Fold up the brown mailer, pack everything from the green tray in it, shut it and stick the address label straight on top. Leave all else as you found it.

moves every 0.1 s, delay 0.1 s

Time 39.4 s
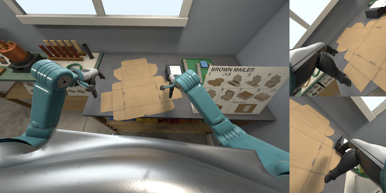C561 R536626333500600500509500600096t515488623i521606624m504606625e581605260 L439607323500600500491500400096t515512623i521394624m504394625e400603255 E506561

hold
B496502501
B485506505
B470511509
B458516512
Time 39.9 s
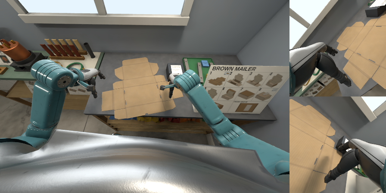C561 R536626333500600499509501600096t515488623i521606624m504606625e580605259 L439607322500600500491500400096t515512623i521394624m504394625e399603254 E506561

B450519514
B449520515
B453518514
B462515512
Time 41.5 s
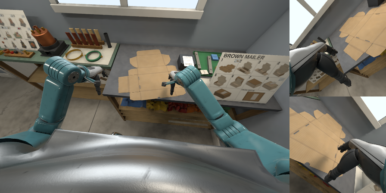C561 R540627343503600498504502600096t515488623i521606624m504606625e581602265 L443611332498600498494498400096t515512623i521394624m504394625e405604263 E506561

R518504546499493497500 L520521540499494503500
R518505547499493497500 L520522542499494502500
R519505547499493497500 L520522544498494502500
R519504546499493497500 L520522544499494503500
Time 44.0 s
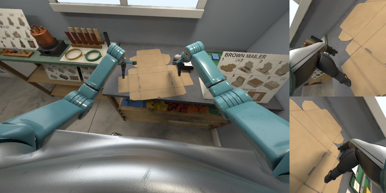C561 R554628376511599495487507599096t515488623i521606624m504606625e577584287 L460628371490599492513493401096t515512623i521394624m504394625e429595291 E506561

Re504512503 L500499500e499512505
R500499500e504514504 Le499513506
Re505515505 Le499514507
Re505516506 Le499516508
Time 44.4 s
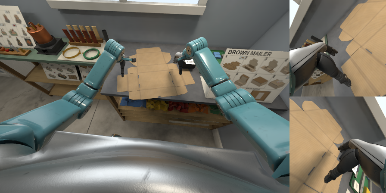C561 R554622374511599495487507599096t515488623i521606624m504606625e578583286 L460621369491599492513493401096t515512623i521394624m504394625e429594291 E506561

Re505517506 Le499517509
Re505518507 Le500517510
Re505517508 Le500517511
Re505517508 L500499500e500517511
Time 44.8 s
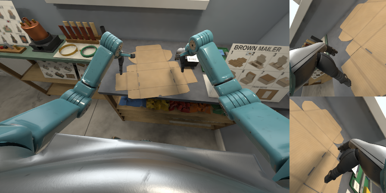C561 R553612371511599495487506599096t515488623i521606624m504606625e580582286 L460613366490599492513493401096t515512623i521394624m504394625e428593292 E506561

Re504517509 Le501517512
R500499500e503517509 Le501517512
Re503517509 Le501516512
Re503516510 Le502515513
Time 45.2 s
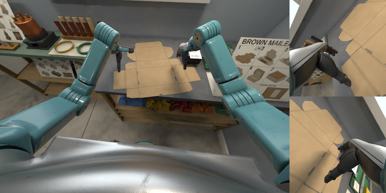C561 R553603367511599495487506599096t515488623i521606624m504606625e581580286 L460603362491599492513493401096t515512623i521394624m504394625e428591293 E506561

Re503516510 Le502515513
Re503515511 Le502515513
Re503515511 Le498512515
R500500500e502515511 Le484503519
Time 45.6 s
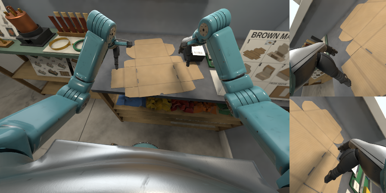C561 R553594363511599495487507599096t515488623i521606624m504606625e582578286 L459594358491599492513493401096t515512623i521394624m504394625e428588295 E506561

Re502515511 Le471492522
Re501513511 L499501500e471489521
R500501500e501511509 Le478490516
Re500508507 Le484492512
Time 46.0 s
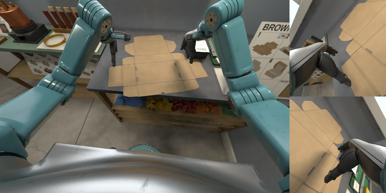C561 R552586359511599495487507599096t515488623i521606624m504606625e583575287 L459586354490599492513493401096t515512623i521394624m504394625e417576299 E506561

Re500506506 Le489494509
R500501500 L500501500
R500502501e500504503 Le495498504
hold
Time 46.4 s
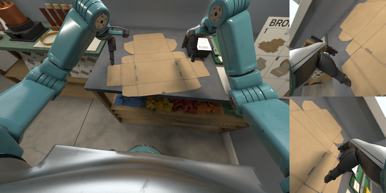C561 R552583358511599495487507599096t515488623i521606624m504606625e583574287 L459583353490599492513493401096t515512623i521394624m504394625e413571300 E506561

hold
hold
hold
R500501500
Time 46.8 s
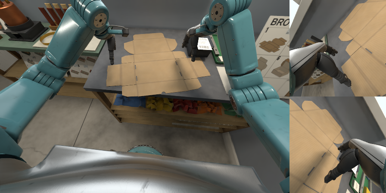C561 R552582358511599495487507599096t515488623i521606624m504606625e583574287 L459582352490599492513493401096t515512623i521394624m504394625e413570300 E506561

L500501501
E500498
E497481
E491451
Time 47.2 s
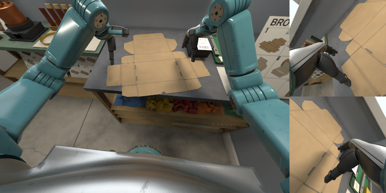C560 R552583358511599495487507599096t515488623i521606624m504606625e583574287 L458583352490599492513493401096t515512623i521394624m504394625e413571300 E505560

E486420
E483400
E483400
E486421
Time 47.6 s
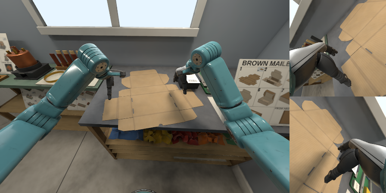C538 R544590358511599495480507598096t515488623i521606624m504606625e579581289 L451589346491599491520493402096t515512623i521394624m504394625e409578291 E502538

hold
hold
hold
hold
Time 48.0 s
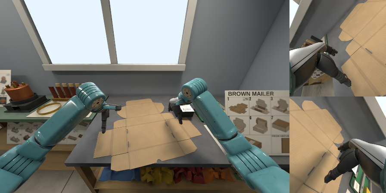C529 R540593359511599496478507597096t515488623i521606624m504606625e577584291 L447593344491599491523493403096t515512623i521394624m504394625e407581288 E500529

hold
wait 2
R500507512 L501518500e492502495
R500514524 L501535500e488507490
R500520534500499499500 L500543500
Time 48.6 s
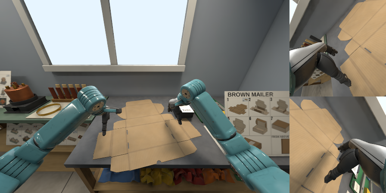C529 R540595363511599495478507597096t515488623i521606624m504606625e576583292 L448600344491599491523493403096t515512623i521394624m504394625e404582286 E500529

R501522539 L501541500
R501523541 L502534499
R500524538 L501526500
R500524528 L500515500
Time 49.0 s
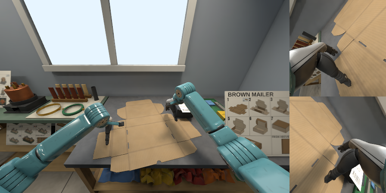C529 R540605379512599495477508597096t515488623i521606624m504606625e568577296 L448614344491599491523493403096t515512623i521394624m504394625e404588281 E500529

R500524517
R499523509
R498520503
R499512500
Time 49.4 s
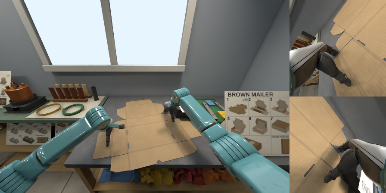C529 R540614384512599495477507597096t515488623i521606624m504606625e564577297 L448615345491599492523495403096t515512623i521394624m504394625e403589281 E500529

hold
hold
hold
R494502496 L503502498
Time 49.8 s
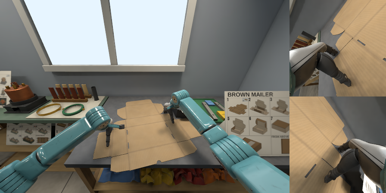C529 R539615384512599497477506597096t515488623i521606624m504606625e565578297 L448615345491599492523495403096t515512623i521394624m504394625e403589281 E500529

R488501491 L506501496
R487500486499503500500 L503500497498502499500m501500501
R493500482499505500500 L498500499498505499500
R497500478499507500500 L493501501499508500500m502502501
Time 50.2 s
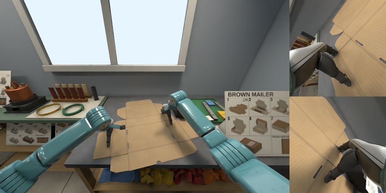C529 R535614379512599496480506598096t515488623i521606624m504607625e566583294 L449614344491599492520494402096t515512623i521394624m504392625e403589281 E500529

R498501476499509500500 L491501503499509500500
R499501476499509500500 L489501504499509500500
R499501476499509500500 L489502504499509500500
R499501478499508500500i500498501 L490502503499508500500
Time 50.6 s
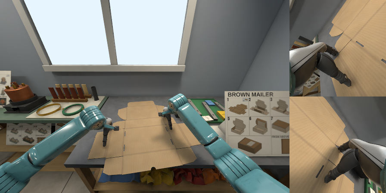C529 R535614369511599495493506600096t515488623i521607624m504607625e568590290 L445614345490599493507494400096t515512623i521394624m506395626e399587279 E500529

R498502482498507500500 L492502503499507499500m499499500
R499502490
Rm500498501 L498502501499501500500m498498500
R500502500499500500500m500497501
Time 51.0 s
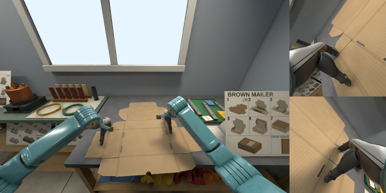C529 R534614364511599494499506600096t515488623i521606624m504608625e569592288 L443614346490599494500494400096t515512623i521394624m505395626e396587277 E500529

Ri500498501 Lm498497500
R500502500
B498503500
Rm501497500 Lm499498499 B491512500
Ri501499500m501496500 B482525500
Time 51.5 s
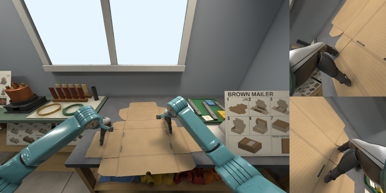C529 R534614364510599494500506600096t515488623i521605624m503607625e568592288 L443614346490599494500494400096t515512623i521394624m504391625e396587277 E500529

L496501498 B474536500
Ri501501500 B469542499
Lm500502501 B468542499
Ri502504499 Lm500503501 B471538499
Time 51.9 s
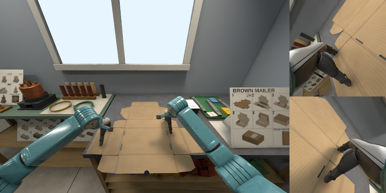C529 R535614364511599494500506600096t515488623i521603625m504606625e569592288 L443614346490599494500494400096t515512623i521394624m503391625e396587277 E500529

Ri502503499m500498501 B478529500
Ri501503499 Lm500503501 B487517500
hold
Lm500503501
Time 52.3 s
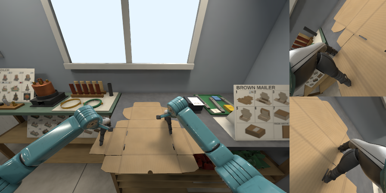C529 R535614364511599494500506600096t515488623i522607624m504606625e569592288 L443614346490599494500494400096t515512623i521394624m503393625e397587278 E500529

hold
hold
Ri500499500 Lm502501500
Rm499500500
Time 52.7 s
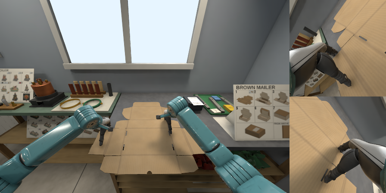C529 R534614364511599494499506600096t515488623i522607624m505605626e569592288 L443614346490599494501494400096t515512623i521394624m503395626e396587277 E500529

Rm499501500
Lm502500500
Ri500499501
Ri499499501m499501500
R500500500500500500500i499498501m499502500 L500500500500500500500
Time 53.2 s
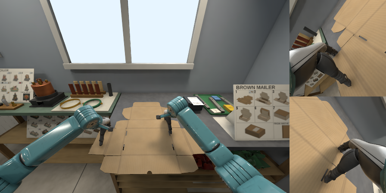C529 R534614364511599494499506600096t515488623i522607624m505605625e569592288 L443614346490599494501494400096t515512623i521394624m504394625e396587277 E500529

hold
R501500501 L500500501
R504495503 L500494503
R507487505 L500487505m500499500
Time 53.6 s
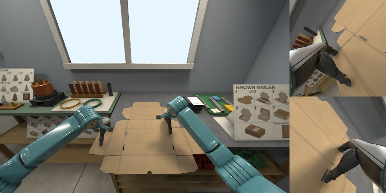C529 R535613364511599494499506600096t515488623i521605624m504607625e569592288 L443614346490599494501494400096t515512623i521394624m505394625e396586278 E500529

R509482506 L500482506m499499500
R508481506i500501500 L499482506
R506487504 L499487505
L500495502
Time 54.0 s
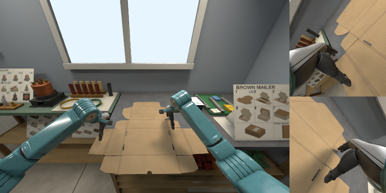C529 R538606366511599494499506600096t515488623i521605625m504607625e570588291 L442607348490599494501494400096t515512623i521394624m504394625e397583280 E500529

hold
hold
R492501488501500501500t500501501i500498501m500498500 L498495511499495487500t500499501i500502501m500502500
R484501476501500502500t500507502i500493501m500492500 L496491522497490474500t500493501i500507501m500507500
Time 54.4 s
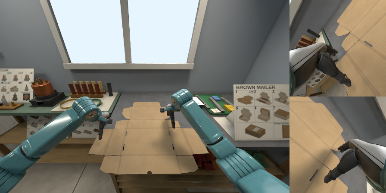C529 R537606365510599494499506600096t515488623i521604625m504606625e570589290 L442606350496600493503493400096t515512623i521394624m504394625e397584280 E500529

R478501467502500503500t500512501i500488500m500488500 L494489527497488467500t500488501i500511501m500512500
R475501463502500504500t500512501i500489500m500488500 L495490527497487467500t500487501i500513500m500512500
R474501459502500504500t500510500i500497500m500490500e505513489 L495491526497487467500t500489501i500512500m500512500
R474502459501500504500t500502500i500497500m500495500e505510491 L496491526496487468500i500512500m500512500
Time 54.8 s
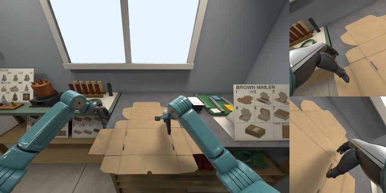C529 R527606350505600498499502600076t515501625i521592626m504593625e571596285 L442601361544589491515483403075t515499626i521410625m504408625e399585280 E500529

R475504461501500504500t500503500m500497500 L497493525494487469500i500511500m500512500
R475506466501500503500t500505500i500496500 L499494524492486469500t500499498i500505500m500505500
R478510475501500502500t500500499i500499500e496509493 L500495524491486469500t500494499i500504500m500505500
R482515484t500502500i500497500m500498500e501503496 L501496523489486470500t500491499
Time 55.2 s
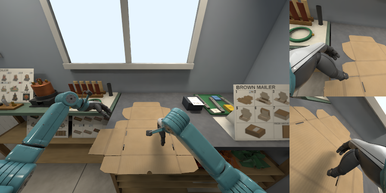C529 R517609336501600501499499600069t515505625i521589626m504590625e569601281 L443597372580559495522463409060t515494625i521419625m504418625e404586283 E500529

R486518492500500501500t500499500i500501500m500499500e501503496 L502497522487487471500t500498500i500504500
R488517495e498505495 L503497520485487471500t501487499i500511499m500506499
R492511497502500500500m500501500 L503498520484488472500t500497500i500499500m499500500
R497505498505500500500 L504499519485489474500t500489499i500503499m500502499
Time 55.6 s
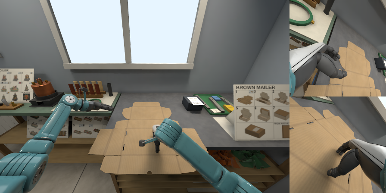C529 R512614333500600502499498600070t513504624i521589626m504589625e569603280 L445594381598520503515437424043t516483624i521427625m504423625e411583289 E500529

R500505498508500500500 L503500512491492484500t499503500i500494500m500497500
R500505497511500500500t503500500 L501500505497496494500
R500506497508500500500 L499500501
Rt504500500 Lt500502500
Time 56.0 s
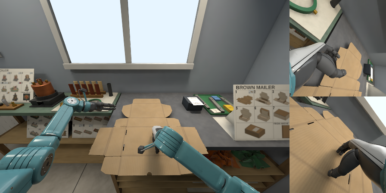C529 R512614333500599514499486599070t513505624i521590626m504589625e572605277 L446593384599506509510429430049t515485624i521421625m504421625e413581291 E500529

hold
Rt505500501m501501501
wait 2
Rt506499500
Rt504499500m501500500
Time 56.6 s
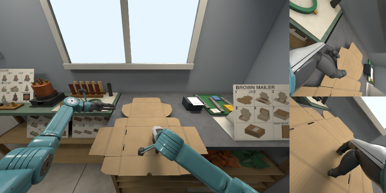C529 R512614333500599515499485599069t513505625i521590626m504589625e572605277 L445593384599506509511429430050t515486624i521421625m504421625e413581290 E500529

Rt503503500i500498500m500498500 L499501502
Rt502508500i500494500m500497500
Rt502507500i500496500 L500500501
Rt502506500m500498500
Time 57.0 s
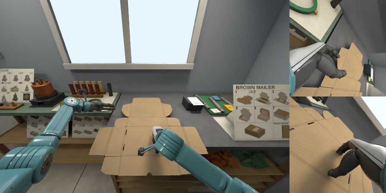C529 R512614333500599514499486599067t513506624i521585626m504589625e572605277 L445593384599506509511429430050t515486624i521421625m504421625e413581291 E500529

Rt503503500i500501500m500499500
R500506501504500500500t503502500i500502500
R500506499511500500500t503501501
R501506497515501500500i500503500 L501501501
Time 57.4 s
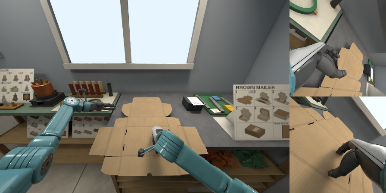C529 R511614333499598521499479598068t512504624i521586626m504588625e573606275 L445593384599506509511429430050t515486624i521421625m504421625e413581291 E500529

R501506497515501500500 L503501501
R501506498513500500500t503501500m500501500 L507501501
R500506499511500500500 L512501501
R500506500507500500500 L520501501
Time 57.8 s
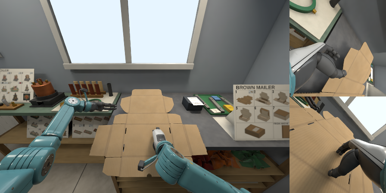C529 R511614332499592539499461592068t512505624i521588626m504588625e577608271 L448594384599506509511429430050t515486624i521421625m504421625e414582291 E500529

L530501501
L537501501
L538501501
L534501501
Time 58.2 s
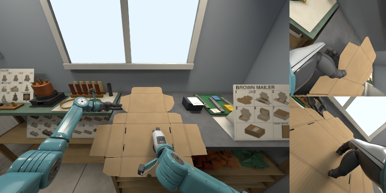C529 R511614331499591541499459591068t512505624i521588626m504588625e577609270 L462594384599506509511429430050t515486624i521421625m504420625e420586290 E500529

L526501501
R500506503497501499500 L516505502
R500507505490501499500 L507512504
R501508507485500499500e493493513 L501512502501501500500
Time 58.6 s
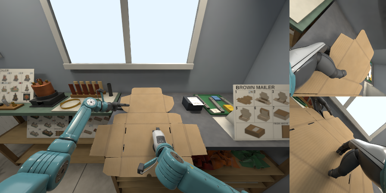C529 R511614332499593536499464593068t512505624i521588626m504589625e576608272 L470596385599506509511430430050t515486624i521421625m504420625e424587291 E500529

R501508507482500500500 L500503497502501501500
R501509507482500500500 L500493490505502502500
R501510506483500499500 L500485485508504502500
R500511504485500499500 L499480477511505503500e484515485
